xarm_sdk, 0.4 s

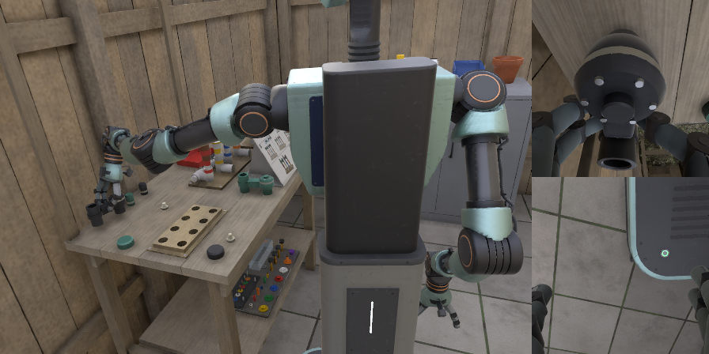R 119 -236 490, 0 0 -100, 0 100 0, 126, tips 0 -75 146, 12 74 147, -12 74 147. L 277 803 847, -37 21 -90, -49 -87 0, 23, tips 0 19 144, 12 -21 146, -12 -21 146. Base. Camera -780 119 1451, 89 12 -43, 9 -99 -8
right.set_servo_cartesian([119.4, -235.9, 490.5, 180.0, 0.0, -179.9])
right.set_gripper_position(850)
right.move_thumb(0.0, -74.9, 145.6)
right.move_index(11.5, 73.6, 146.7)
right.move_middle(-11.5, 73.6, 146.7)
left.set_servo_cartesian([276.8, 803.1, 847.2, -179.9, 25.6, -29.6])
left.set_gripper_position(157)
left.move_thumb(0.0, 19.5, 144.2)
left.move_index(11.5, -21.0, 145.9)
left.move_middle(-11.5, -20.8, 146.2)
base.move(0.0, 0.0, 0.0)

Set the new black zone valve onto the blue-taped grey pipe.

right.set_servo_cartesian([119.0, -236.1, 490.4, 179.9, 0.1, -179.9])
left.set_servo_cartesian([344.1, 784.5, 895.0, -179.9, 25.6, -53.5])
left.set_gripper_position(56)
left.move_thumb(0.0, -13.3, 126.4)
left.move_index(11.5, 5.6, 134.3)
left.move_middle(-11.5, 6.8, 133.6)
